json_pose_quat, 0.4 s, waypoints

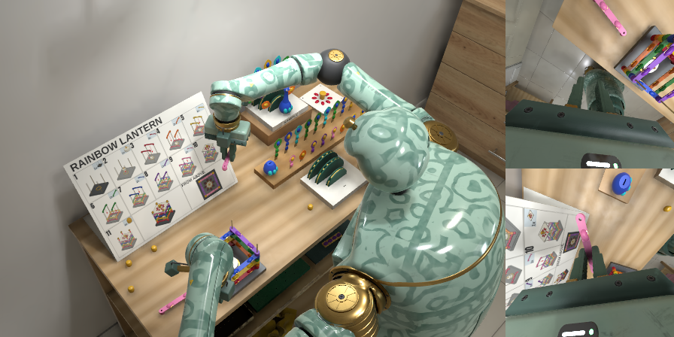R 574 -86 171, 0 1 -100, -96 -27 0, 11. L 378 280 131, 0 0 -100, 11 -99 0, 22. Base. Camera 55 659 1166, 33 -56 -76, -86 -51 0
{"right": {"position": [0.574, -0.086, 0.171], "rotation": [0.003, -0.798, 0.603, 0.000], "gripper": 0.011}, "left": {"position": [0.378, 0.280, 0.131], "rotation": [0.002, -0.998, -0.056, -0.001], "gripper": 0.022}, "base": [0.000, 0.000, 0.000]}

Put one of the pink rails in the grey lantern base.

{"right": {"position": [0.516, 0.048, 0.175], "rotation": [0.001, -0.676, 0.737, 0.003], "gripper": 0.000}}
